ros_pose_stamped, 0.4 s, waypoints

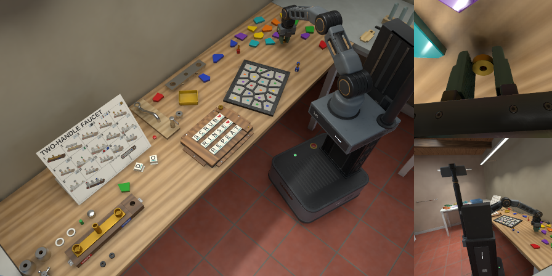R -1 -587 35, 1 -1 -100, -97 26 -1, 25. Base. Camera 1171 685 1419, -26 -51 -82, -88 47 -1
pose: {position: {x: -0.0005, y: -0.5871, z: 0.0348}, orientation: {x: -0.607, y: 0.794, z: -0.005, w: 0.002}}
gripper: {position: 0.0249}
base: {forward: 0.0000, left: 0.0000, turn_left: 0.000}

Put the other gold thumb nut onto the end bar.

pose: {position: {x: 0.0512, y: -0.5422, z: 0.0913}, orientation: {x: -0.805, y: 0.593, z: -0.006, w: 0.001}}
gripper: {position: 0.0128}
base: {forward: -0.0002, left: 0.0000, turn_left: 0.000}
